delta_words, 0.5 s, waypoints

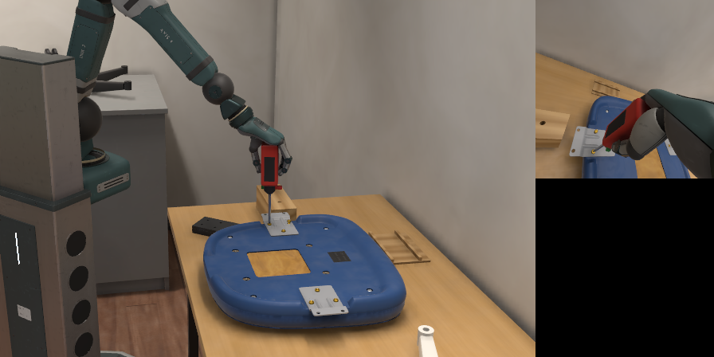R 21 568 1644, 8 99 11, 96 -5 -28, 36, tips 9 21 124, 20 70 125, 5 74 125. Base. Camera 787, 1 34 94, 100 -3 0

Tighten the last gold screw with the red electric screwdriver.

R up 2 near 4 tipnear 2 ccw 2 tipleft 1 close 15t518538486i499475491m499483495 B500500500
